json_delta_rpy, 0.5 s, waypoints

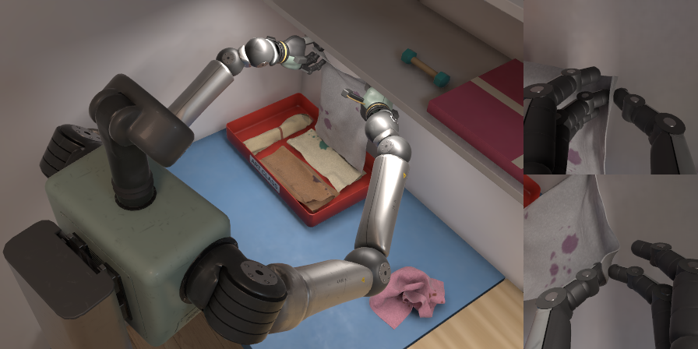R 827 40 356, 74 61 -27, 42 -10 90, 0, tips 0 -12 146, 23 30 147, 0 5 143, -23 30 147. L 872 260 344, 91 -14 -39, 38 -6 92, 0, tips 0 11 145, 23 -19 146, 0 -6 144, -23 -19 147. Base. Camera -284 -606 1349, 50 47 -73, 69 -73 1

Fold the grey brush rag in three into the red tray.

{"right": {"position": {"x": 28.1, "y": -4.2, "z": -6.3}, "rotation": {"roll": 0.5, "pitch": 2.7, "yaw": 0.0}, "thumb": {"thumb_x": 0.0, "thumb_y": 4.3, "thumb_z": -1.9}, "index": {"index_x": 0.0, "index_y": 0.0, "index_z": -0.1}, "middle": {"middle_x": 0.0, "middle_y": -7.9, "middle_z": -3.9}, "ring": {"ring_x": 0.0, "ring_y": 0.8, "ring_z": 0.6}}, "left": {"position": {"x": 27.3, "y": -3.0, "z": -6.8}, "rotation": {"roll": -0.4, "pitch": -0.2, "yaw": -3.5}, "thumb": {"thumb_x": 0.0, "thumb_y": -3.1, "thumb_z": -1.0}, "index": {"index_x": 0.0, "index_y": -0.1, "index_z": -0.1}, "middle": {"middle_x": 0.0, "middle_y": 7.2, "middle_z": -3.4}, "ring": {"ring_x": 0.0, "ring_y": 0.4, "ring_z": 0.0}}}
